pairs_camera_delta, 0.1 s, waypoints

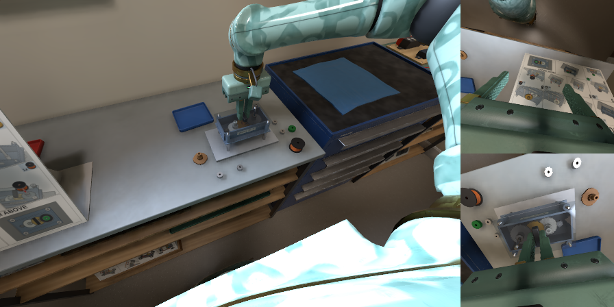R 38 -115 507, -1 57 82, -93 30 -21, 11. L -422 27 193, 1 57 82, -94 29 -19, 110. Base. Head -21 55. Camera 1279, 0 -57 -82

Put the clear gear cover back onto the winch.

R: position x=+1 y=+2 z=+2 rotation rx=+0.1 ry=+0.4 rz=-0.2 grip=-5 | L: position x=-1 y=+0 z=-1 rotation rx=-0.3 ry=-0.7 rz=-0.2 | base forward=+0 left=+0 turn_left=+0.0
